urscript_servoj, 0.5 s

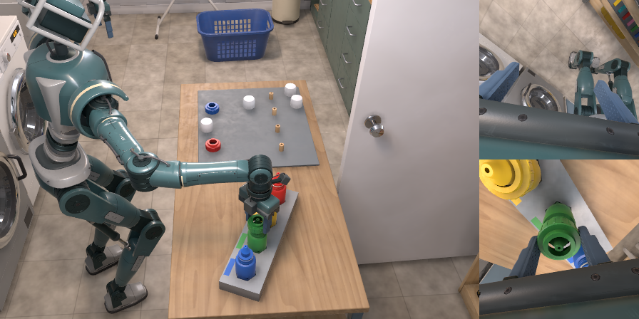R joints 77 95 -73 63 -91 94 -44, 286 -716 943, -1 -1 -100, 22 -98 1, 55. L joints 119 87 -84 126 -68 116 -136, 286 366 1077, 1 0 -100, 0 -100 0, 110. Torso joints 351. Base. Camera -250 -1434 2017, 40 61 -68, 83 -55 0
servoj([1.3387, 1.6544, -1.2813, 1.0965, -1.5963, 1.6384, -0.7743]) # right
rq_move(127) # right
servoj([2.0707, 1.5190, -1.4734, 2.1907, -1.1787, 2.0240, -2.3754]) # left
rq_move(0) # left
set_torso([0.351])
set_base([0.000, 0.000, 0.0000])

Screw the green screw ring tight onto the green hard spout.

servoj([1.3149, 1.6586, -1.3098, 1.1005, -1.5681, 1.5911, -0.7730]) # right
rq_move(149) # right
